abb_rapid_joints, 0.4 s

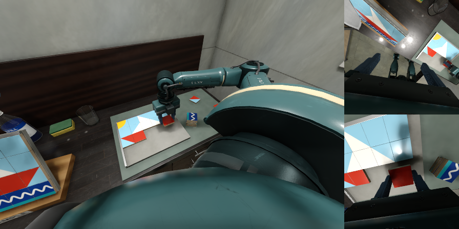R joints 66 71 -75 121 -101 87 66, 371 -303 79, 1 -1 -100, -29 -96 1, 54. L joints 122 27 -94 82 -63 105 -122, 462 122 375, 0 0 -100, 1 -100 0, 110. Torso joints 443. Base. Head -45 46. Camera 87 -57 502, 49 -49 -72, -70 -71 0
T_ROB_R: MoveAbsJ [66.1,71.2,-75.0,121.4,-101.1,87.4,66.4], vmax, fine, tool0;
T_ROB_R: g_MoveTo 54.1;
T_ROB_L: MoveAbsJ [122.0,27.3,-93.6,81.8,-62.9,105.0,-122.4], vmax, fine, tool0;
T_ROB_L: g_MoveTo 110.0;
Set_torso [442.9];
Set_base [0.0,0.0,0.0];
Set_head [-44.6,46.0];

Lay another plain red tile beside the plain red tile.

T_ROB_R: MoveAbsJ [65.1,57.0,-76.5,117.3,-105.9,89.3,75.9], vmax, fine, tool0;
T_ROB_R: g_MoveTo 44.5;
T_ROB_L: MoveAbsJ [122.0,27.3,-93.6,81.8,-62.8,105.0,-122.3], vmax, fine, tool0;
Set_base [-0.2,0.0,0.0];
